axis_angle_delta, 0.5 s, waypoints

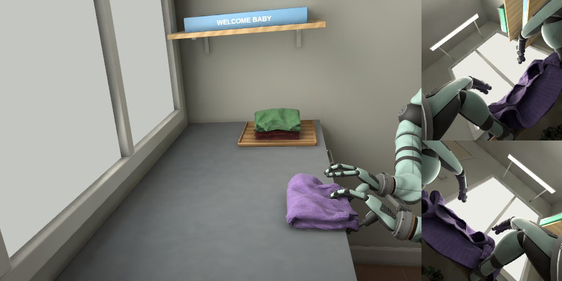R 492 9 811, 91 16 -38, 37 7 93, 81, tips 13 -11 103, 18 89 104, 4 90 105. L 491 135 812, 90 -21 -38, -37 9 -93, 81, tips 12 11 103, 18 -89 104, 3 -89 105. Base. Camera 603 964 1290, 21 -92 -32, -98 -20 -9

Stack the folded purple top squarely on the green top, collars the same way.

right position: 0.5 0.1 2.8; rotation: 0.32 -0.90 0.29 0.1; thumb: 0.0 0.0 0.0; index: 0.0 0.0 0.0; middle: 0.0 0.1 0.0
left position: 0.5 0.0 2.8; rotation: -0.88 -0.47 -0.03 0.5; thumb: 0.0 0.0 0.0; index: 0.0 0.0 0.1; middle: 0.0 0.0 0.0
base: 0.0 0.0 0.0
